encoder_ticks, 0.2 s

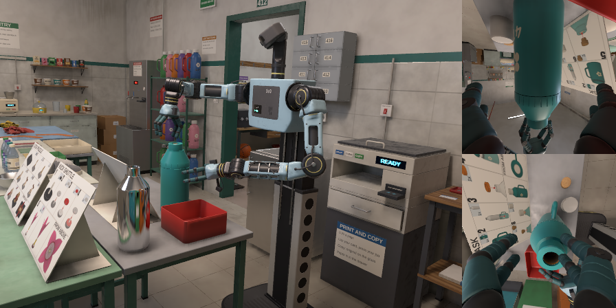R joints 89 53 -84 105 -95 90 48, 496 -218 357, 13 0 -99, -99 -7 -13, 64, tips 19 -40 131, 19 40 131, -19 40 131, -19 -40 131. L joints 3 23 -47 103 68 -18 -141, 422 -79 198, 47 -85 -24, 88 48 0, 112, tips 19 87 118, 19 -86 119, -19 -86 119, -19 86 119. Torso joints 861. Base. Camera 1119 1309 590, -53 -83 -19, -85 53 5
3062,2653,1089,3247,964,3077,2595,64,19,-40,131,19,40,131,-19,40,131,-19,-40,131,2087,2315,1519,3215,2816,1847,445,112,19,87,118,19,-86,119,-19,-86,119,-19,86,119,861,0,0,2048

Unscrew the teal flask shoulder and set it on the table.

3069,2585,1096,3222,1024,3130,2640,64,18,-41,131,19,40,131,-19,41,131,-19,-41,131,2094,2315,1509,3207,2829,1851,436,112,19,87,118,19,-86,118,-19,-86,118,-19,86,118,861,0,0,2048
